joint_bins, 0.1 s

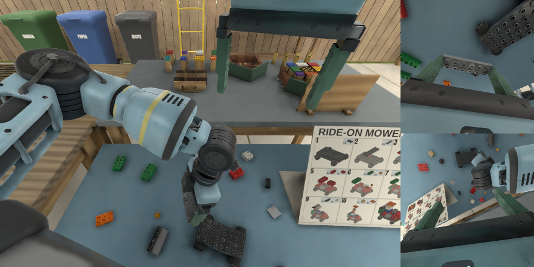R joints 139 5 -69 81 109 -114 84, 431 18 1181, 0 0 -100, 0 100 0, 110. L joints 125 23 -112 111 98 -84 28, 395 125 845, -17 24 -96, -83 -55 0, 95. Torso joints 393. Base. Head 20 43. Camera 197 29 1301, 69 25 -68, 34 -94 0

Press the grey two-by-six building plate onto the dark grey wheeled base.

128 128 128 128 128 128 128 255 125 111 129 125 122 126 113 198 128 128 128 128 128 128
